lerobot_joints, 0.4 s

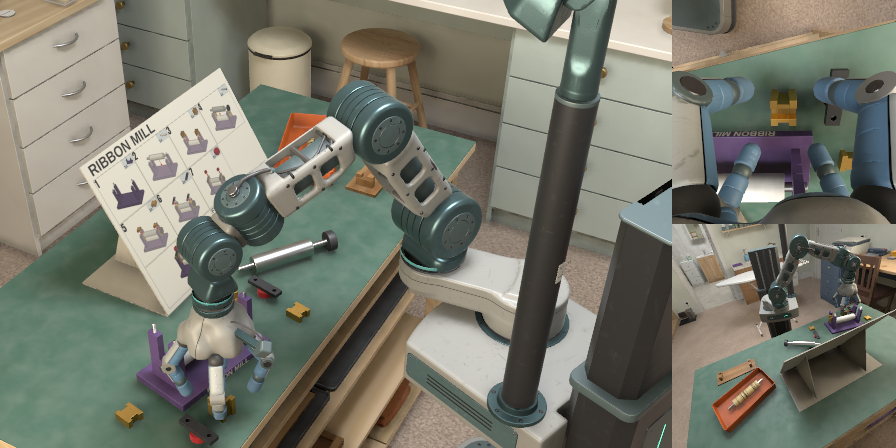R joints -25 -57 26 94 0 60 30, 259 482 64, 0 0 -100, 60 80 0, 81, tips 0 -50 158, 50 0 158, 0 50 158, -49 0 158. Torso joints 509. Base. Camera -579 1028 1090, 59 -55 -59, -67 -74 2
{"j1.pos": -25.5, "j2.pos": -57.4, "j3.pos": 26.2, "j4.pos": 94.3, "j5.pos": -0.4, "j6.pos": 59.5, "j7.pos": 30.3, "grip.pos": 51, "thumb_x.pos": 0.0, "thumb_y.pos": -50.2, "thumb_z.pos": 157.6, "index_x.pos": 50.0, "index_y.pos": 0.0, "index_z.pos": 157.6, "middle_x.pos": 0.0, "middle_y.pos": 49.9, "middle_z.pos": 157.6, "ring_x.pos": -49.4, "ring_y.pos": 0.0, "ring_z.pos": 157.6, "t1.pos": 508.6, "forward.pos": 0.0, "left.pos": 0.0, "turn_left.pos": 0.0}

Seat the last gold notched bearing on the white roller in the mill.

{"j1.pos": -25.1, "j2.pos": -57.8, "j3.pos": 28.2, "j4.pos": 95.6, "j5.pos": -0.4, "j6.pos": 56.2, "j7.pos": 30.1, "grip.pos": 33, "thumb_x.pos": 0.0, "thumb_y.pos": -34.5, "thumb_z.pos": 157.7, "index_x.pos": 34.9, "index_y.pos": 0.0, "index_z.pos": 157.7, "middle_x.pos": 0.0, "middle_y.pos": 35.8, "middle_z.pos": 157.7, "ring_x.pos": -35.3, "ring_y.pos": 0.0, "ring_z.pos": 157.7, "t1.pos": 508.6, "forward.pos": 0.0, "left.pos": 0.0, "turn_left.pos": 0.0}
